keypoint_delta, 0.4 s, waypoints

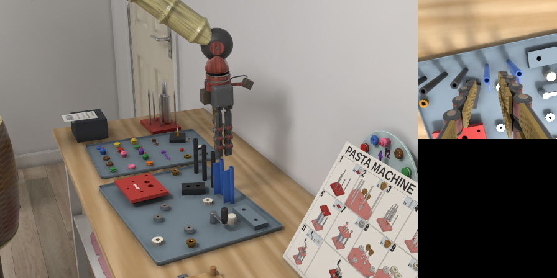R 24 592 1433, 3 100 1, 31 0 -95, 32. Base. Camera 745, 0 37 93, 100 1 0

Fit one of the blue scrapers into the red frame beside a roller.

R499500502 B500500500
